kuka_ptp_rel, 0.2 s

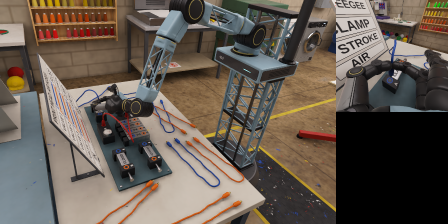R joints -6 68 7 86 76 -75 63, 908 -107 126, 46 -86 -24, -88 -47 -1, 0, tips 0 -12 158, 30 93 177, 0 9 160, -30 93 177. Torso joints 639. Base. Camera 1157 930 746, -46 -71 -54, -87 49 8

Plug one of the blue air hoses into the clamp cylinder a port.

SET_index({index_x 0.0, index_y 1.4, index_z -0.2})
SET_ring({ring_x 0.0, ring_y 1.2, ring_z 0.1})
